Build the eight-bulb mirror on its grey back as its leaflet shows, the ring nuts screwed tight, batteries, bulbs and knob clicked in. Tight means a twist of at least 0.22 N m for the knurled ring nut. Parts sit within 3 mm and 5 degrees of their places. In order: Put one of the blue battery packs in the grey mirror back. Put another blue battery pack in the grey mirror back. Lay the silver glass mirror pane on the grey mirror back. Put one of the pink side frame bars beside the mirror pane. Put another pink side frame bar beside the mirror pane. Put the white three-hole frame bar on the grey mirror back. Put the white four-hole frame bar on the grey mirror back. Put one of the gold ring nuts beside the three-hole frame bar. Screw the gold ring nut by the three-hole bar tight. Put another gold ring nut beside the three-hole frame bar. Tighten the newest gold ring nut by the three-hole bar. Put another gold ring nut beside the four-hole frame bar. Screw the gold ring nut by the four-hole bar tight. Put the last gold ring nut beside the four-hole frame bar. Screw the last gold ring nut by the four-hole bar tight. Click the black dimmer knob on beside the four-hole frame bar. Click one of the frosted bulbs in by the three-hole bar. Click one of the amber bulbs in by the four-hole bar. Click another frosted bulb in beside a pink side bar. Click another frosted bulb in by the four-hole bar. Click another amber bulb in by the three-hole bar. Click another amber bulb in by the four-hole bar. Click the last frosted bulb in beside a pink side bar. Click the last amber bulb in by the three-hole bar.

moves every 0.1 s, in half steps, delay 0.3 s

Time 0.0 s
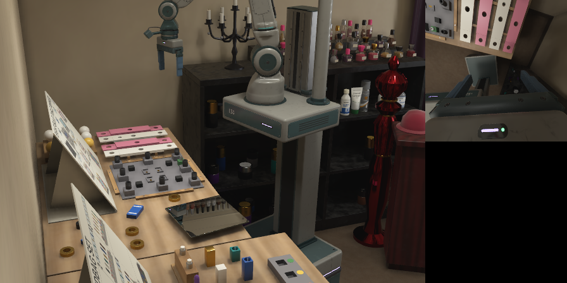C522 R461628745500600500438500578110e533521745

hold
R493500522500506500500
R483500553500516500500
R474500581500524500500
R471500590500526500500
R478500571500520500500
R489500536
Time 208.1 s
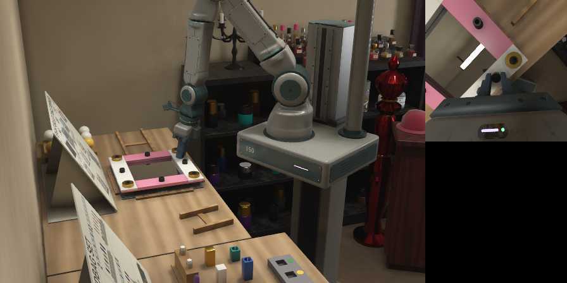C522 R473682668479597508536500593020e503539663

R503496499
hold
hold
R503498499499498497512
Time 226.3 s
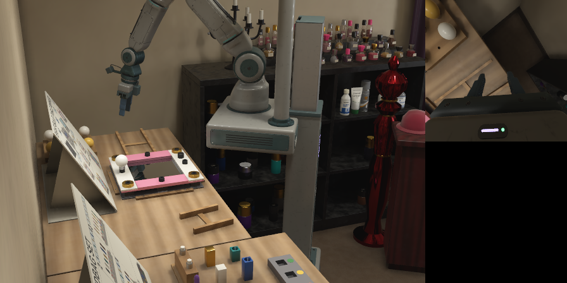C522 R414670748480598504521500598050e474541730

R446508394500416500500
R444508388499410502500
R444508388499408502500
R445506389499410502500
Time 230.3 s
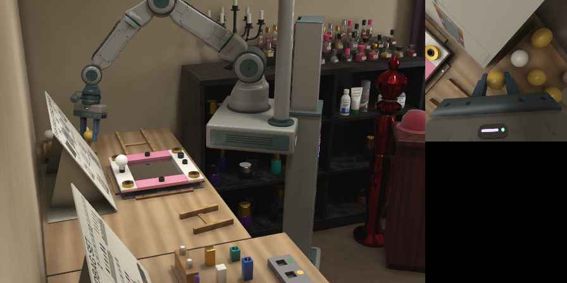C522 R392676691492597479406500535037e455560728

R612490422499504497500
R612492425498504499500
R613494423500504500500
R613496423500504500500
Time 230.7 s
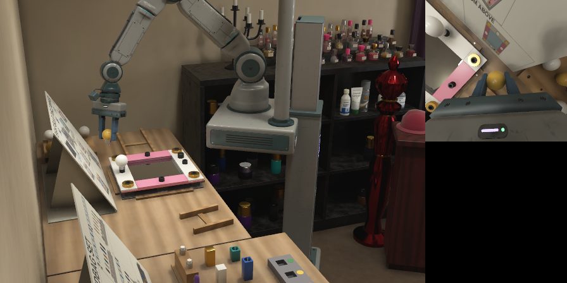C522 R413670677492598480407500537037e465548720

R612498422501504498500
R612498422501504498500
R612498422500504500500
R613500423498504499500
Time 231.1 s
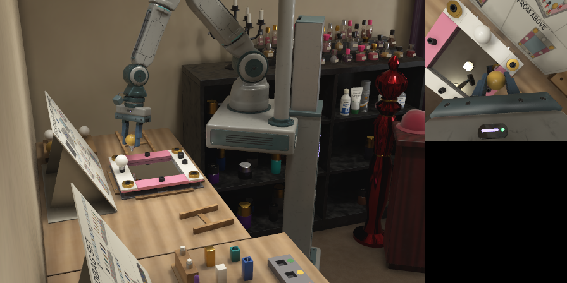C522 R436669662491598480408500540037e476540708

R613502423498504499500
R612502422500504500500
R612502422500504500500
R606502428500504500500
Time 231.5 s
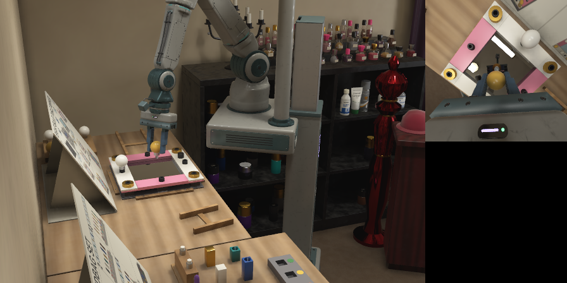C522 R458669646491598480410500543037e488536694

R591504440
R557502463
hold
R501500498
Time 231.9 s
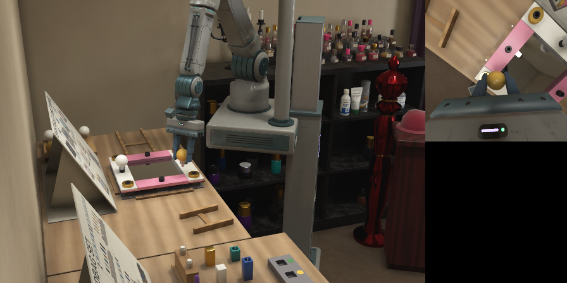C522 R480670632490598480411500546037e503535679

hold
hold
hold
R505512515501502498500
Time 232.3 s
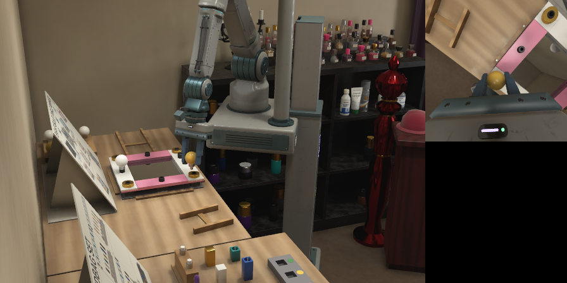C522 R485670628490598480411500546037e509535675

R510524525
R510526521501500498500
R506520509
R502520501
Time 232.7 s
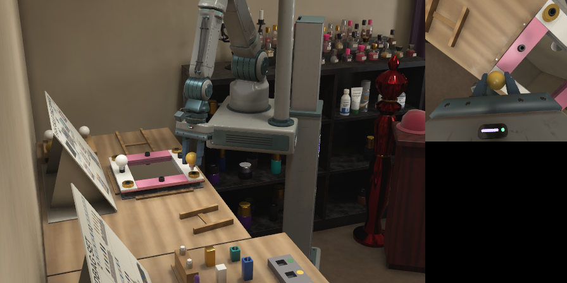C522 R485672630491598481411501546037e508535675

R500524500
R500526500
R500524500
R500522500
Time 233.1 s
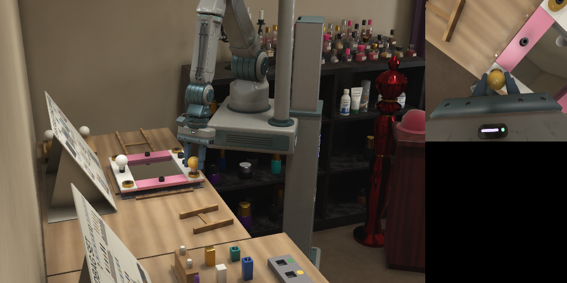C522 R486676632491598481411501546037e506537673

hold
hold
R500510500
R501500503
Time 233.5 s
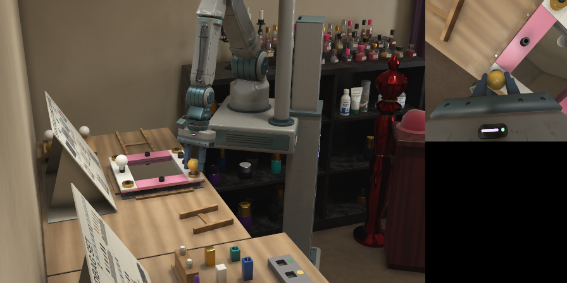C522 R486678631490598481411500546037e506539671

R501496503
hold
hold
R501498503501500498513
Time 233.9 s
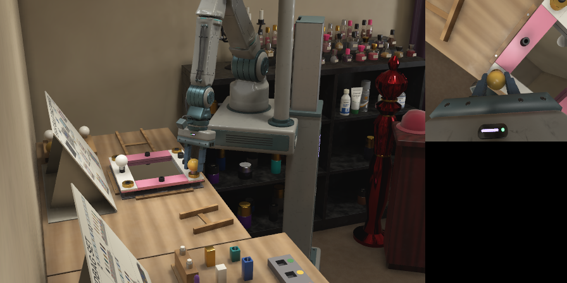C522 R486678631491598481411500546037e506538671

R501500503
hold
hold
hold
hold
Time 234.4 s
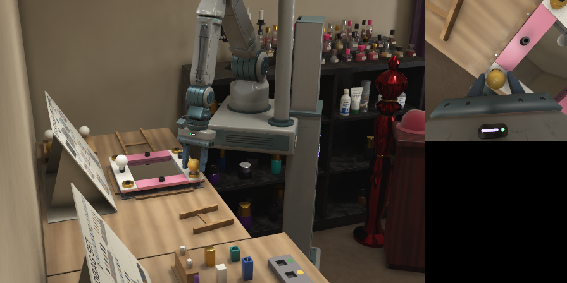C522 R486678632491598481411501546050e506538671

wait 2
R500468500
R498436503
R484424528499494502500
R466436557497488501500
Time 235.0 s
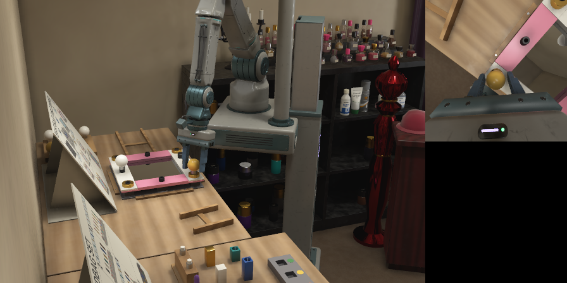C522 R486677632491598481411501546050e505538671

R443456582497484501500e475468591
R429472592497484501500e472480582
R423486593499484502500e465490570
R416492591499482502500e455498571
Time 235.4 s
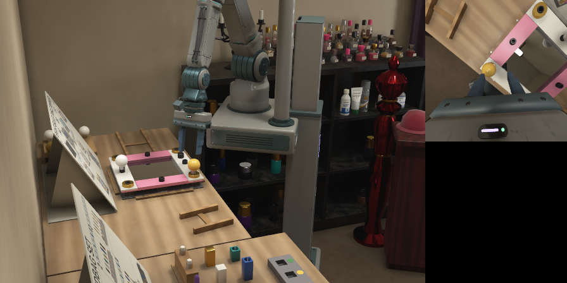C522 R482664639492598480409501541050e508530685

R410498589497482501500e446504570
R403502588497482501500e440512571
R397504583497482501500e440518568
R394506580497482501500e441522562
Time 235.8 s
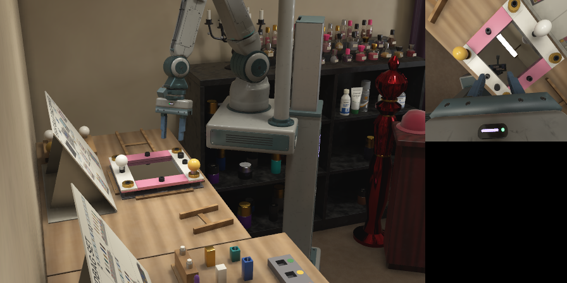C522 R466661657493597478405501530050e501527701

R391508573497482501500e438528555
R390510567498482503500
R385512561498482503500
R383512556497482501500
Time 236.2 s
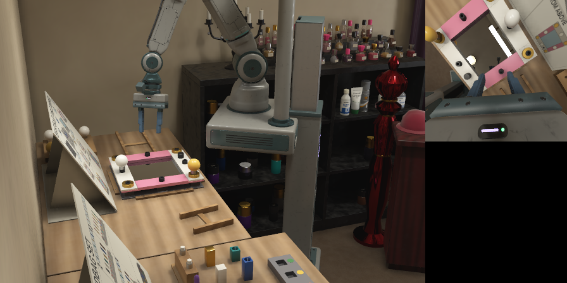C522 R446662673497597474402501518050e489531714

R381514549497482501500
R379516544497484501500
R377518536497484501500
R377518528497482501500
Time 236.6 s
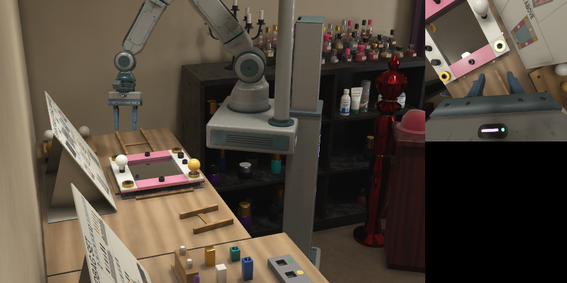C522 R422664685500596472400501505050e475539724

R374520522498482503500
R374520514498484503500
R384524504497484501500
R398528496497486501500
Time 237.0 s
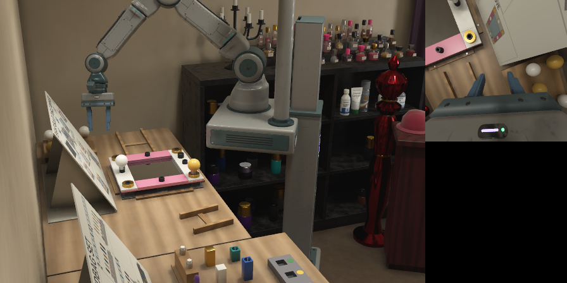C522 R398667692503595470400501492050e461553730

R432520495499490502500
hold
hold
hold
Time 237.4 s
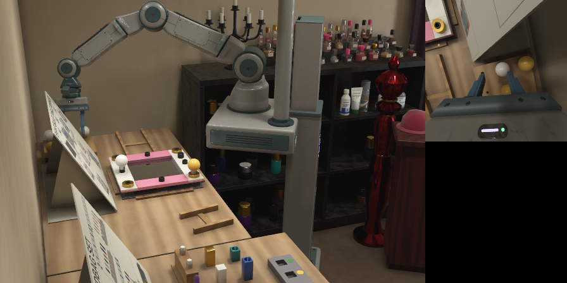C522 R375672693507595469402501482050e448573730

hold
hold
R499524487
R498548477e487530482
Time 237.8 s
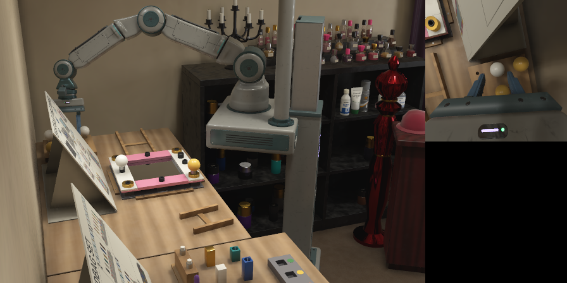C522 R374673693506595470402500481050e446577729

R499560476e484536480
R500548481e490528486
R503530492e493518493
R502516497e498508496
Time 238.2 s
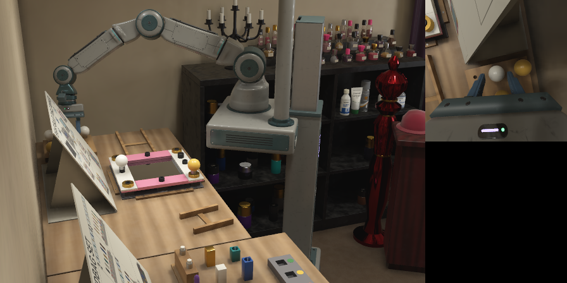C522 R373679690506595469402500481050e445580728

hold
hold
R500498500
R501498498498500499460
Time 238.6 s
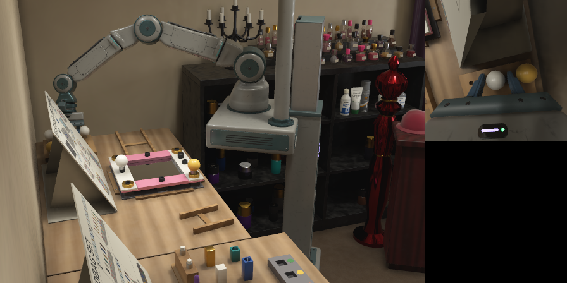C522 R374684688506595469402500481050e443584726

R501500498498500499460
R500500500500500500461
hold
hold
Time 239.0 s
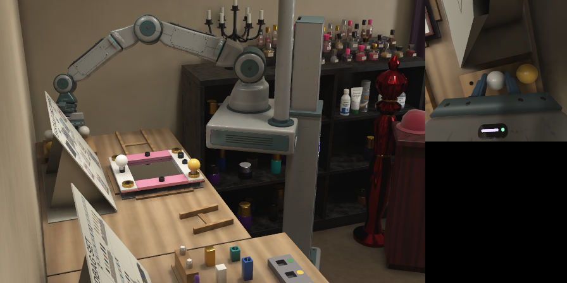C522 R374684688506595469402500481038e443584726

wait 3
R500476500
R500450500
R500422500
R503412502500502500500
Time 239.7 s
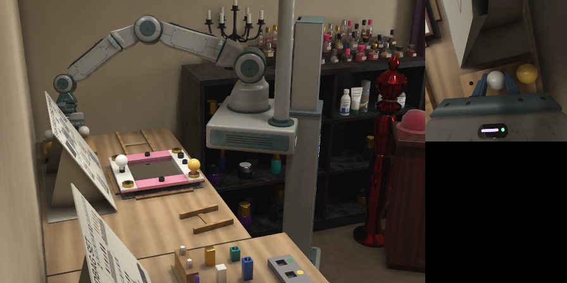C522 R374684688506595469402500481037e443584726

R511396505500508500500
R531386508498516499500
R559390512498520499500
R587408516500522500500
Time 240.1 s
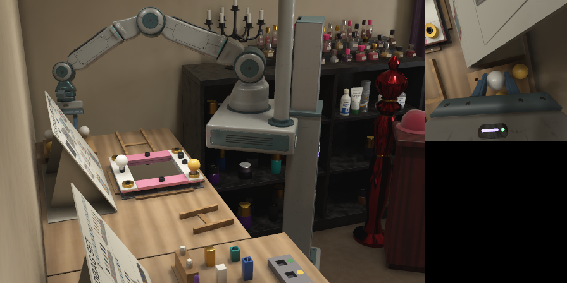C522 R374671688506595469402500481037e446576726

R611432509500522500500
R625452502501520498500
R630474490499520497500
R631490482499522497500
